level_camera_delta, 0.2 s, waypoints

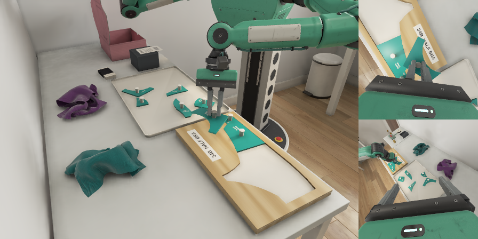R -133 119 1084, -4 64 -77, -99 7 10, 110. L 88 410 643, -7 94 -34, -98 0 21, 15. Base. Camera 501, -2 56 83, 100 3 0

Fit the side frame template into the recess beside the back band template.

R500500500 L518499479500481500497 B500500500
